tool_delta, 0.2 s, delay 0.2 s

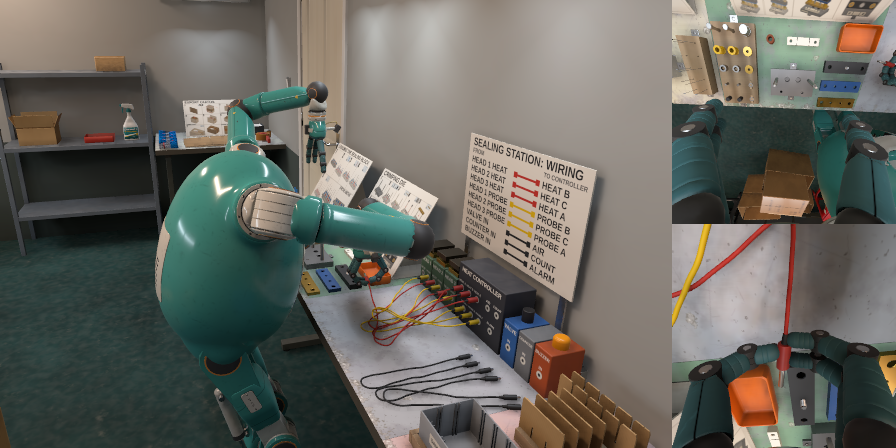R 103 693 1384, 1 100 0, -97 1 -25, 7, tips 0 -13 128, 12 11 130, -12 11 130. L -59 397 1692, 0 100 0, 31 0 -95, 126, tips 0 75 145, 12 -74 147, -12 -74 147. Base. Camera 733, 0 34 94, 100 -1 0

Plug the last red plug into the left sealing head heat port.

R497490480504501529493t500511494i500489495m500490495 L500500501 B500500500
